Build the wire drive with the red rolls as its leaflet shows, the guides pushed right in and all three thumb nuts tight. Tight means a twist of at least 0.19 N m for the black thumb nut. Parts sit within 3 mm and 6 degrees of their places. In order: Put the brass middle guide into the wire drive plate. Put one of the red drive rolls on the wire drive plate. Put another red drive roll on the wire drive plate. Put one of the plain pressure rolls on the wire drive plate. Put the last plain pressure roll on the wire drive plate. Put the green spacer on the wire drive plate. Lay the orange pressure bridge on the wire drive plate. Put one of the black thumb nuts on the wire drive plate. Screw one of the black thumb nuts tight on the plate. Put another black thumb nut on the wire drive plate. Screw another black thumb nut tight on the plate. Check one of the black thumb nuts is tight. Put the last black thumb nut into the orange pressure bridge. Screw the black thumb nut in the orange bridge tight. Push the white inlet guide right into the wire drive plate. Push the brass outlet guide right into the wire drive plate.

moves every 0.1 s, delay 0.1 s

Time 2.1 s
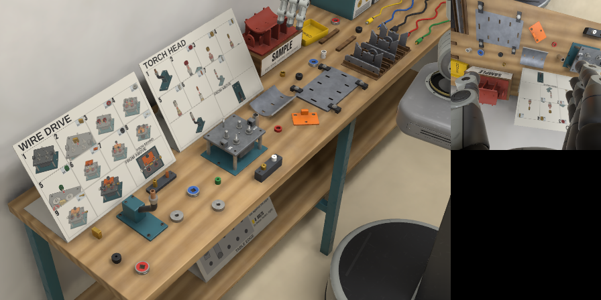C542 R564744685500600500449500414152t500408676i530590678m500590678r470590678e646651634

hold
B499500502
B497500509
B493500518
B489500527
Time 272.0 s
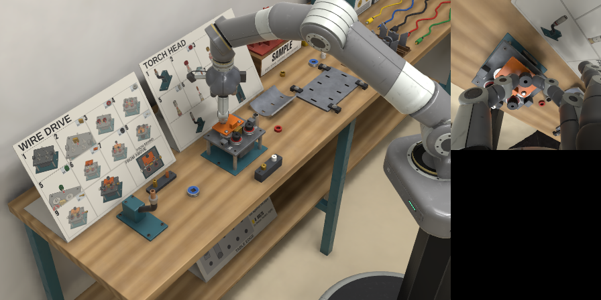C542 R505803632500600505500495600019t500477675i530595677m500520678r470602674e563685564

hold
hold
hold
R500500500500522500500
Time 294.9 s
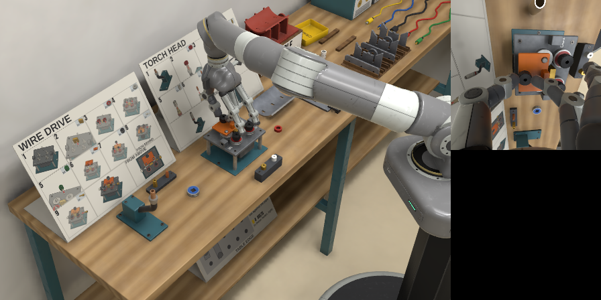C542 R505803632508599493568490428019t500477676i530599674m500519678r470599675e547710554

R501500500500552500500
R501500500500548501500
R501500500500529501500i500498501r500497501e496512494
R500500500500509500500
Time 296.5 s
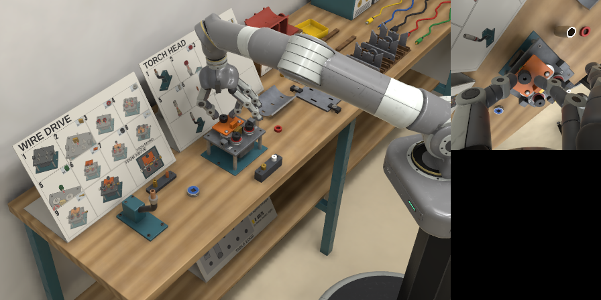C542 R505802632510599500599490508028t500473676i530607669m500524678r470608670e551702555

R501500499501449500500i500513491r500512490
R500500499500449500500i500508493r500510492
R500500499500448500500i500504496r500506495
R501501500500448500500i500502498
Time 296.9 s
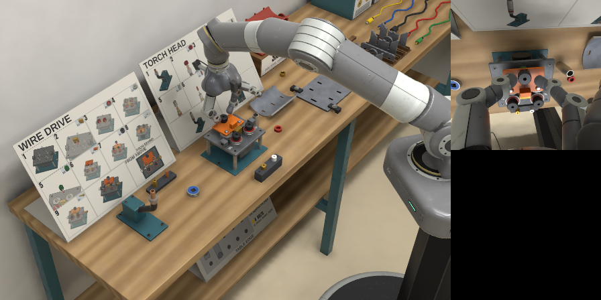C542 R505803632507599508563489577028t500473676i530622659m500525678r470623659e556693556

R501502499500448500500
R501502500500452500500
R500501500500471500500
R500500500500491500500
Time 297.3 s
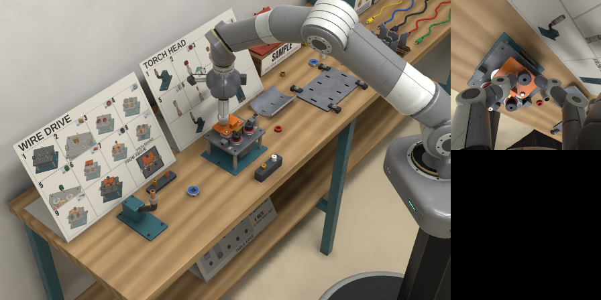C542 R505803632500599511494489599028t500473676i530624657m500525678r470624657e563685562

hold
hold
Rt500504500m500497500
R500500500500506500500t500505500m500496500
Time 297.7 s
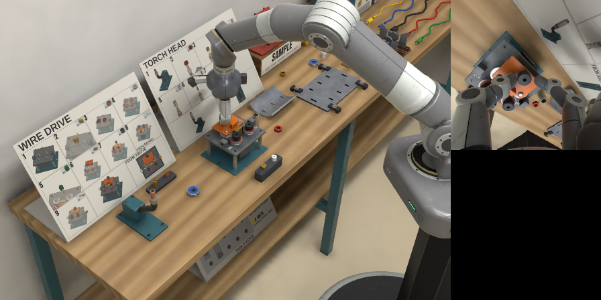C542 R505803632499599511491489599028t500473676i530624657m500525678r470624657e564684563

R500501500500524500500t500501500
R500501500500543500500t500499500m500496500
R499500500500551500500m500496501
R499500501500552500500m500496501
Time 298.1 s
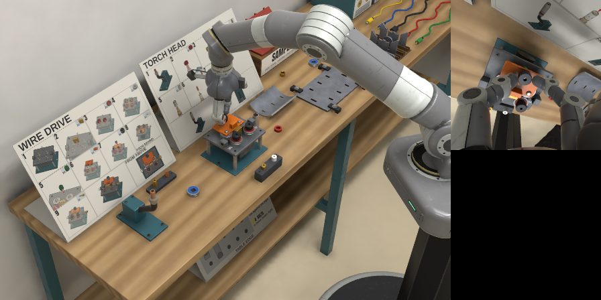C542 R505804632504599510536489593023t500474676i530624657m500521678r470624657e560688559

R500500500500552500500t500504499m500497499
R500501500500552500500t500508498i500495504m500492496r500495504
R500501500500552500500t500511497i500493506m500487494r500493506
R500500500500551500500i500492506r500493506
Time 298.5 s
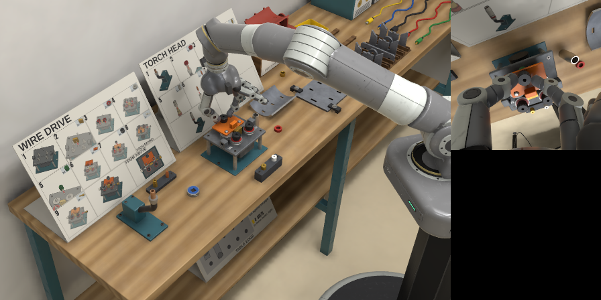C542 R505804632510599504592489538021t500475676i530622659m500519678r470622659e554697555

R500500501500552500500t500510497i500492506m500486495r500492506
R500500501500552500500i500492506r500492506
R500500500500552500500i500492505r500492506e491520497
R501500500500551500500i500492505r500492505
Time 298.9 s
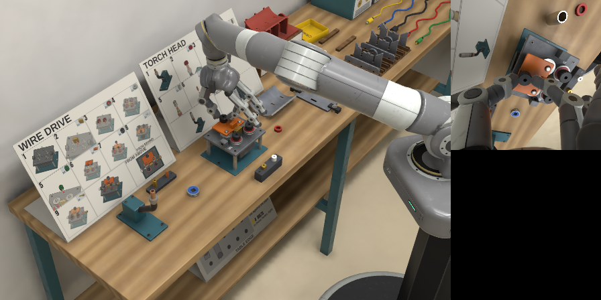C542 R505804632510599496591490460019t500476676i530613666m500519678r470613666e549706554

R501500500500551500500i500492505r500492505
R501501500500552500500i500492505r500493504
R501500501500552500500i500492504r500493504
R500500500500548500500i500491504r500494503
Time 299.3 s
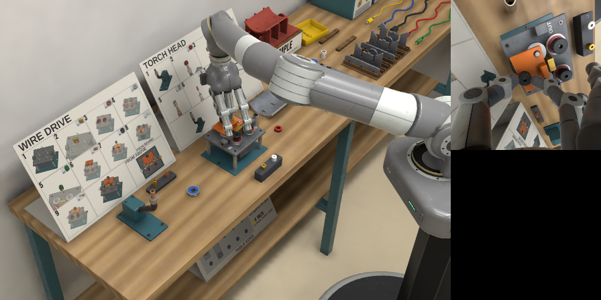C542 R505804632504599490534490407019t500476676i530603672m500519678r470604672e546714552

R500500500500529500500
R500500500500509500500i500496503r500496502
hold
Rr500496501
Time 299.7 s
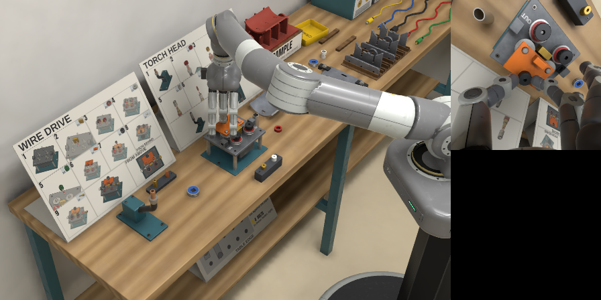C542 R505804632500599490498490401019t500476676i530596676m500519678r470598675e545718550

R500500500500496500500t500507497i500499500m500490496r500498501
R500498500500478500500t500502499i500500499m500496499r500501500
R500496500500458500500t500499500i500501499m500501500r500503499
R500496500500448500500t500498500m500502500
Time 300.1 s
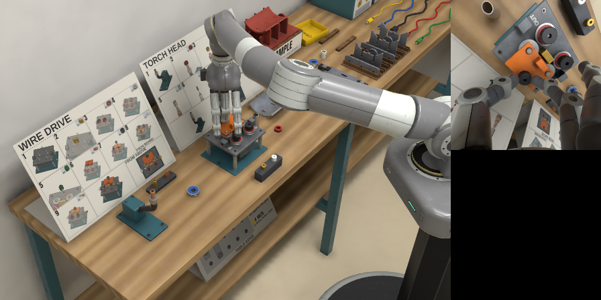C542 R505803632503599490522489403020t500476676i530595676m500519678r470597676e545716551

R500498500500447500500t500496500m500504500
R499500500500448500500
R499500499500448500500t500499500i500508496m500504500r500508496
R500499499500448500500i500516491r500516490
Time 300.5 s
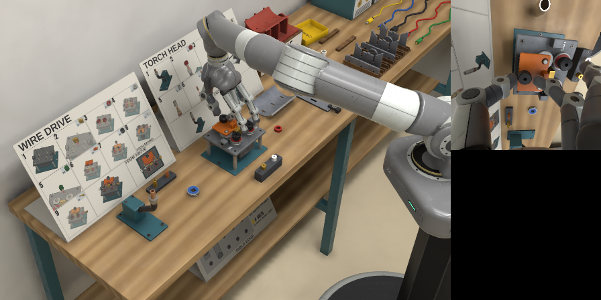C542 R505803632509599495586489449026t500473676i530596675m500522678r470598675e548708554

R501499499500448500500i500517490r500520487
R500499500500448500500i500516489
R500500500500448500500i500513491r500512491
R500500499500448500500i500510493r500507494e510482499
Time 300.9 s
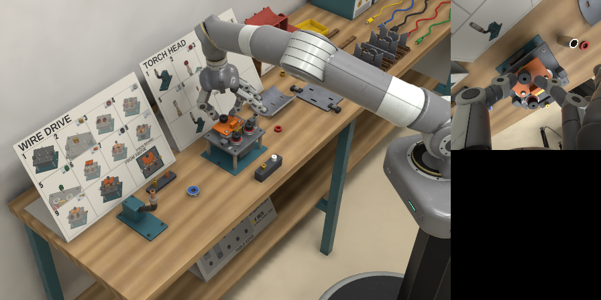C542 R505802632510599503596490528028t500473676i530615664m500524678r470618662e552700555

R500499499500448501500i500507495
R501500499500448500500
R501501500500448500500r500503497
R501503500500448500500i500501499
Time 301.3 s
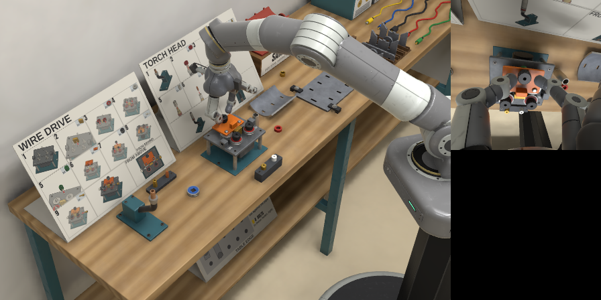C542 R505803632505599509545490588028t500473676i530624658m500525678r470621660e557691557

R501503500500452500500r500505496
R500501499500471501500
R500500500500491501500r500503497
hold
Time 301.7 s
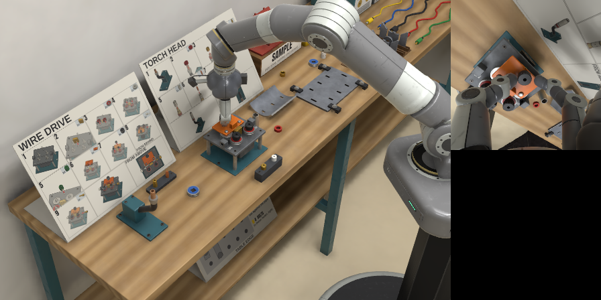C542 R505804632499599510490490599028t500473676i530624657m500525678r470625657e563684562

hold
R500500500500502500500t500505500m500495500
R500500499500506500500
R500500499500524500500t500499500
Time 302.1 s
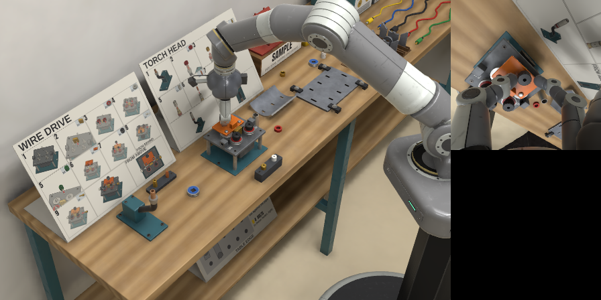C542 R505804632499599510493490599025t500474676i530624657m500523678r470625656e563684562

R500500500500543500500t500498500m500499500
R499500500500551500500t500504499i500499501m500495498r500498502
R499500501500552499500t500509497i500495505m500490496r500493506
R500500500500552499500t500511497i500493506m500486495
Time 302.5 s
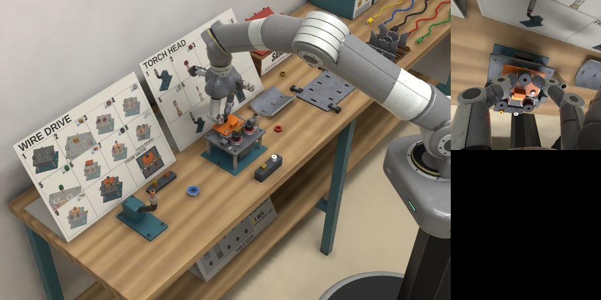C542 R505804632505599509554490583022t500475676i530624657m500520678r470624657e558690557

R500500501500552500500t500510497i500492507r500492506
R500501501500551500500i500491507r500492506
R500501501500551500500i500493505r500492506
R500501501500552500500i500494504r500492505
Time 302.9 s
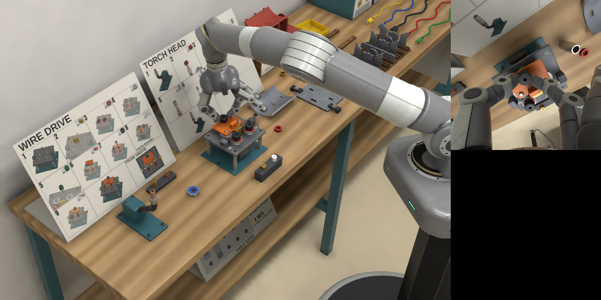C542 R505804631510599502598490519018t500476675i530614666m500518677r470615665e552700554

R500501501500552500500i500495503r500492505
R501501501500551500500i500495503r500492505
R501501501500552500500i500494503r500492505
R501501501500552500500i500494503r500492505
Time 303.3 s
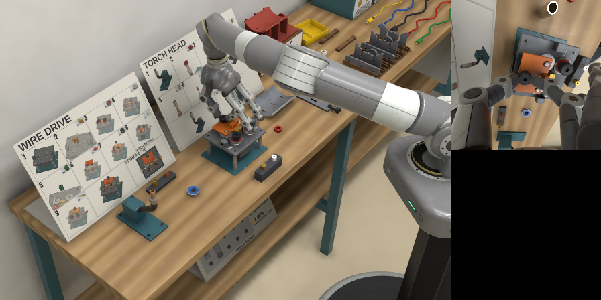C542 R505804632509599494581490443018t500477675i530607671m500518677r470605671e548708554

R501501501500552500500i500494503r500493504
R501501500500551500500i500494503
R501501500500548500500
R501501500500530500500i500495502r500499500
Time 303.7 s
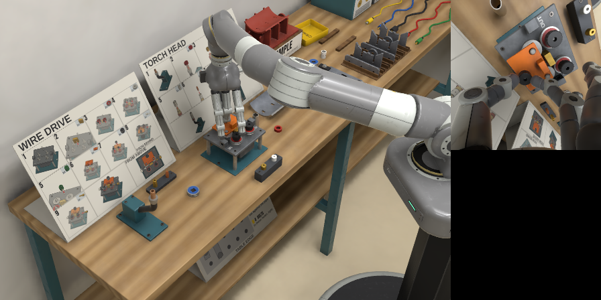C542 R505804632502599490516490402018t500477675i530599674m500518677r470598676e545715552

hold
hold
Rt500509497i500499501r500498501
R501500500500496500500t500507498i500499500m500491497
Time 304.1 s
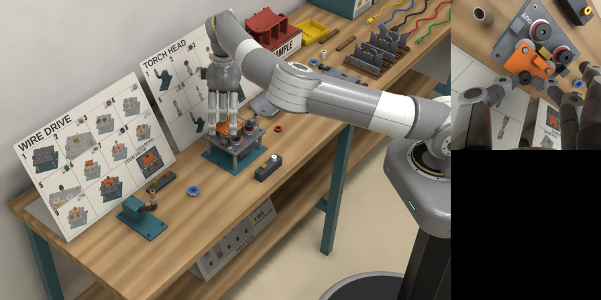C542 R505804632500599490499490401018t500477675i530595676m500518677r470597676e545718550

R500498500500478500500t500502499i500499500m500497499r500499500
R500496500500458500500t500499500i500500499m500501500r500501499
R500497500500449500500t500498500i500501500m500502500
R500498500500447500500t500497500i500501500m500503500
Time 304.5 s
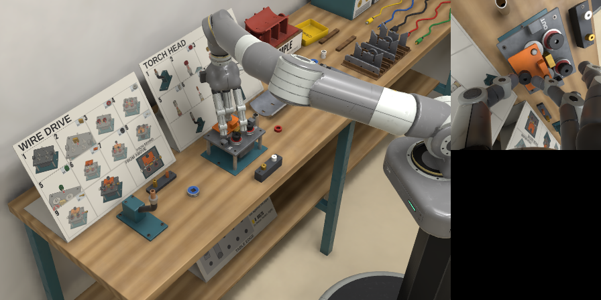C542 R505803632505599491541489409020t500476676i530594676m500519677r470596676e546714552

R499499499500447500500e505487502
R499499499500448500500t500499500i500505498m500503500r500505498
R500500499500448500500i500516491m500503500r500516491
R501499499500448500500i500517490m500503501r500520488
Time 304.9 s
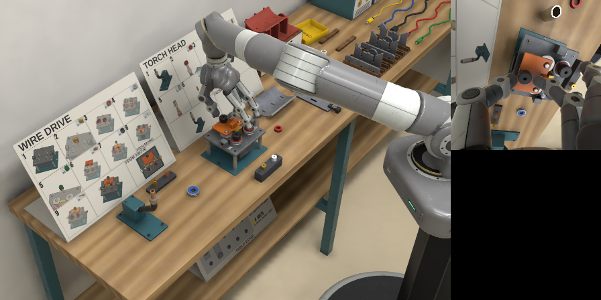C542 R505803632510599497594489468026t500473676i530598675m500522677r470599674e549707554

R501499499500448500500i500516490r500518488
R500500500500448500500i500514490r500513490
R500500500500448500500t500499500i500512491r500509493
R500500499500448500500
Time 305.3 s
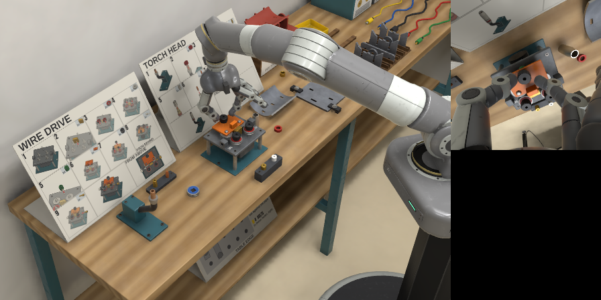C542 R505803632510599505588489546028t500473676i530618662m500525678r470620661e553699555

R501500499500449500500i500504496
R501501499500449500500r500501499
R501502500500448501500i500501499
R500502500500451501500
